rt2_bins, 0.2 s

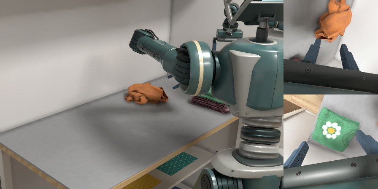R 505 -88 1059, 2 -3 -100, 20 98 -2, 110. L 550 147 923, 68 37 -63, 52 37 77, 45. Base. Camera -1138 597 1545, 91 -16 -37, -16 -99 4

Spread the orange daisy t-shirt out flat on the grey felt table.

0 128 128 128 128 128 128 0 138 127 115 137 117 130 161 128 128 128
